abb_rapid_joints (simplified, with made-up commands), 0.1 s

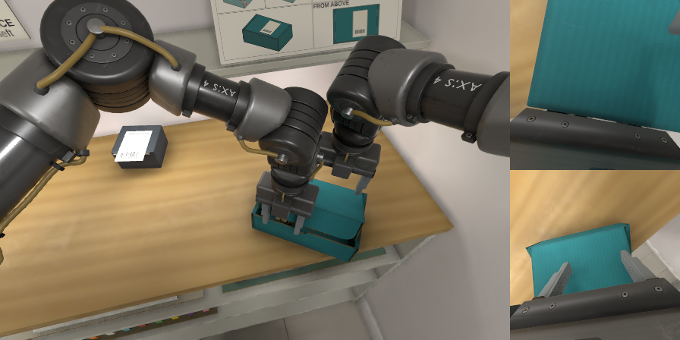R joints 114 3 -124 77 -63 28 -16, 600 -90 997, 4 0 -100, 1 -100 0, 91. L joints 109 -5 -119 85 -61 29 2, 492 -7 945, -13 0 -99, 1 -100 0, 60. Torso joints 725. Base. Camera 226 -60 1471, 57 24 -79, 37 -93 -2
T_ROB_R: MoveAbsJ [113.5,3.4,-123.9,77.2,-62.6,27.8,-16.5], v10, fine, tool0;
T_ROB_R: g_MoveTo 90.6;
T_ROB_L: MoveAbsJ [108.8,-5.2,-118.9,85.3,-60.5,28.8,1.6], v10, fine, tool0;
T_ROB_L: g_MoveTo 60.4;
Set_torso [725.1];
Set_base [0.0,0.0,0.0];

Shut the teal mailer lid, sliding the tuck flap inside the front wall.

T_ROB_R: MoveAbsJ [113.3,5.5,-123.7,81.9,-61.9,27.2,-14.4], v200, fine, tool0;
T_ROB_L: MoveAbsJ [107.8,-5.6,-119.6,84.3,-60.3,28.7,1.5], v40, fine, tool0;
